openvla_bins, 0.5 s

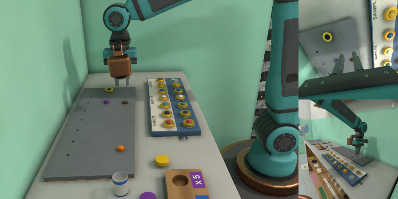R -95 -60 956, 2 91 42, 100 -3 2, 25. Camera 414, -2 -91 -42

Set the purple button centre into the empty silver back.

101 143 112 128 128 128 59
